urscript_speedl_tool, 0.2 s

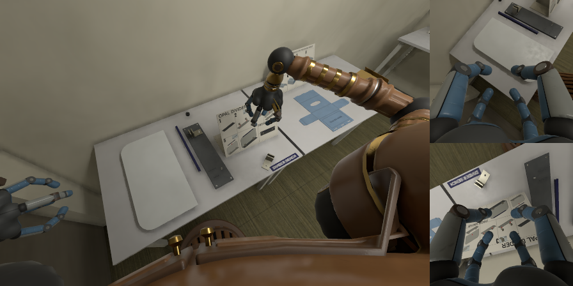R 216 577 518, 0 100 1, -79 -1 61, 65, tips 0 -42 179, 42 0 179, 0 42 179, -42 0 179. L -522 541 133, 22 79 57, 90 -39 19, 65, tips 0 42 178, 42 0 179, 0 -42 179, -42 0 179. Base. Head -14 57. Camera 923, 0 84 54, 100 0 0

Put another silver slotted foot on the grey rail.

speedl(in_tool([-0.054, -0.153, 0.130, 0.01, 0.03, 1.13]), a=5) # right
rq_move(170) # right
set_thumb([0.000, 0.000, 0.000]) # right
set_index([0.000, 0.000, 0.000]) # right
set_middle([0.000, 0.000, 0.000]) # right
set_ring([0.000, 0.000, 0.000]) # right
speedl(in_tool([0.000, 0.000, 0.000, 0.00, 0.00, 0.00]), a=5) # left
rq_move(170) # left
set_thumb([0.000, 0.000, 0.000]) # left
set_index([0.000, 0.000, 0.000]) # left
set_middle([0.000, 0.000, 0.000]) # left
set_ring([0.000, 0.000, 0.000]) # left
set_base([0.000, 0.000, 0.00])
set_head([0.00, 0.00])
